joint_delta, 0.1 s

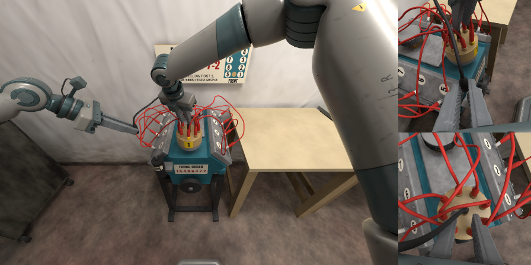R joints 127 -3 -123 90 107 -65 106, 644 60 216, 36 -14 -92, -41 -91 -2, 25. L joints 106 75 -94 125 107 -52 -11, 541 252 247, 36 -61 -71, -86 -50 -1, 14. Torso joints 658. Base. Head 0 40. Camera 142 3 572, 76 0 -65, 0 -100 0

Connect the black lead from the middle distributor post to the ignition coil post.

R557512545479559437451500 L486497491513481519508486 B500500500 E500500
